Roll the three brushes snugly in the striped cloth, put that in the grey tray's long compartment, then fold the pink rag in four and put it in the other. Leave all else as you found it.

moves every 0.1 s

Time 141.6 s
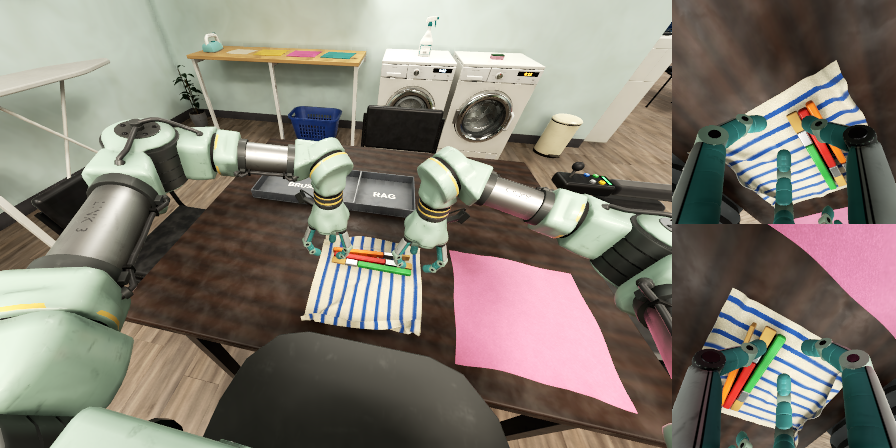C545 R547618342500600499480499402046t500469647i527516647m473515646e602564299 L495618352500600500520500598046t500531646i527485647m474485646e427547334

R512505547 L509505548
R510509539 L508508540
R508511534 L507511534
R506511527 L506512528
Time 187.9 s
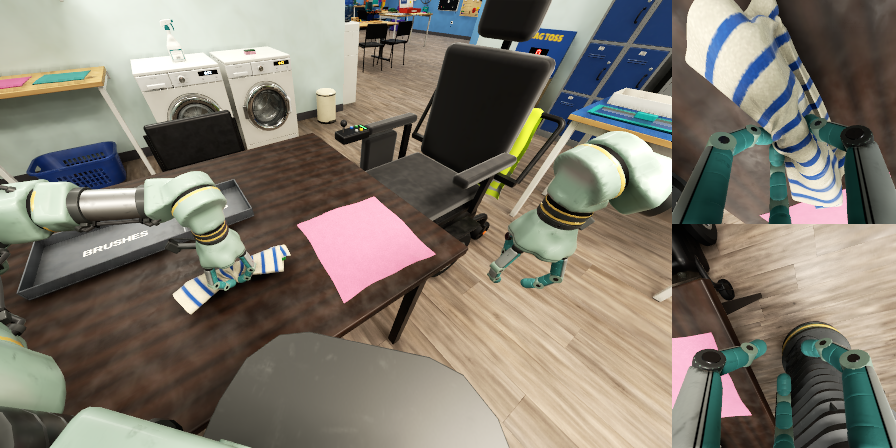C545 R586603321500600500480500402046t500469647i527515646m473515647e632554268 L439623332497600504446495584030t500532648i510486642m490484643e376554303

hold
Lt500478492
Li497510497m504512496
hold
L500493499
L500483499
L494471500
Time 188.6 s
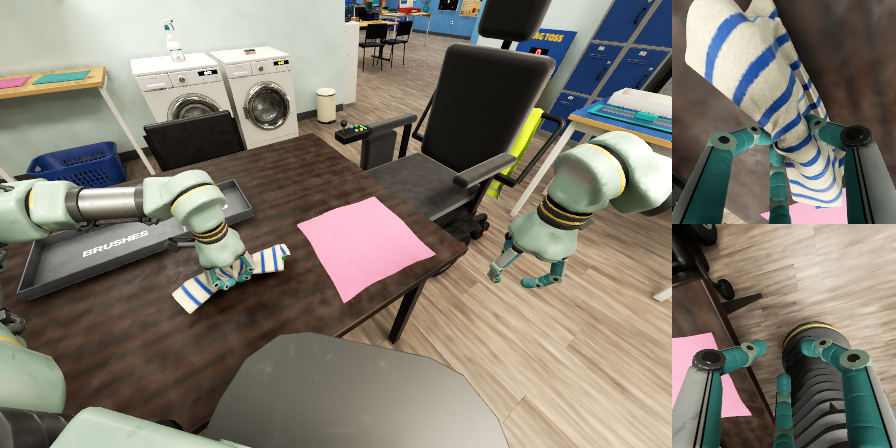C545 R586603321500600500480500402046t500469647i527515646m473515647e632554268 L439621332497600504446495584030t500532648i510486642m490484643e376553303

L484463502501500501500
L470465505502500502500
L457475508503500502500
L448486510504500502500
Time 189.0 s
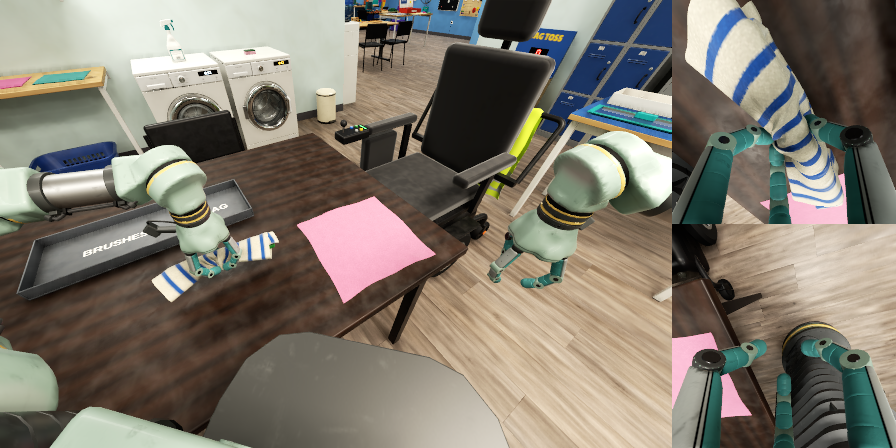C545 R586603321500600500480500402046t500469647i527515646m473515647e632554268 L431611334496600506446493584030t500532648i510486642m490484643e372549297

L443494511504500502500
L441497511504500503500
L441497511504500503500
L441497512504500503500
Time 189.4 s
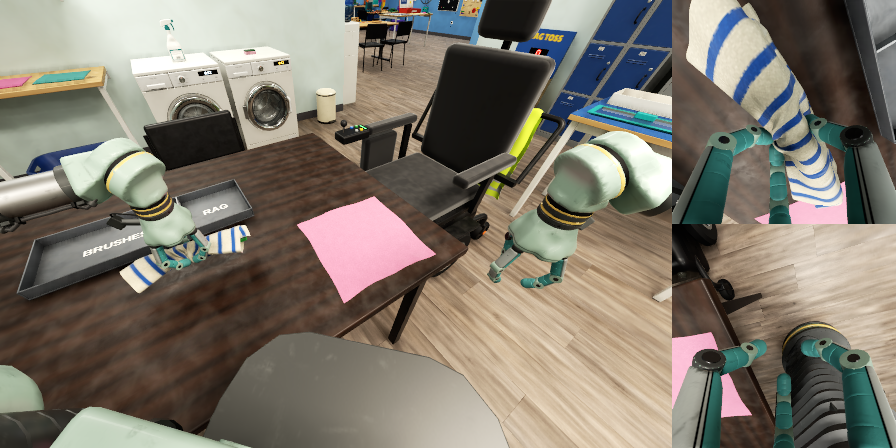C545 R586603321500600500480500402046t500469647i527515646m473515647e632554268 L413610338494599510446489584030t500532648i510486642m490484643e365551285

L441497512504500503500
L441497512504500503500
L441497511504500503500
L442497511504500503500
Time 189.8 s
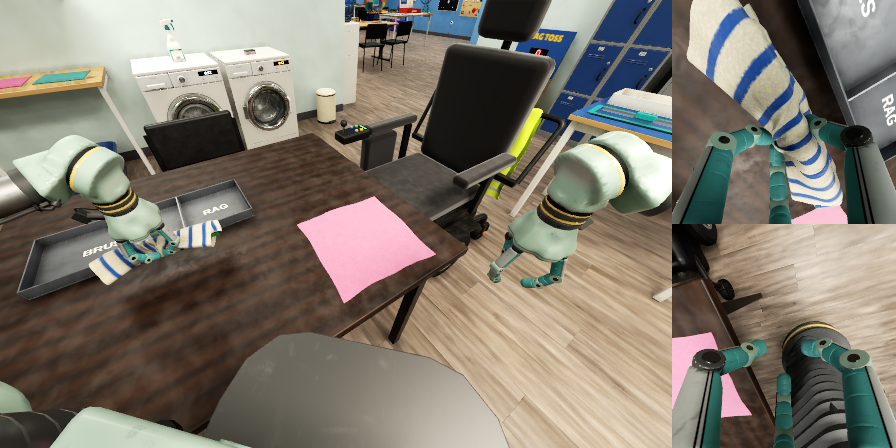C545 R586603321500600500480500402046t500469647i527515646m473515647e632554268 L394610342492599514447484583029t500532648i510486642m490484643e360553275

L442497511504500503500
L441497512505500503500
L441497511505500503500
L441497511505500503500
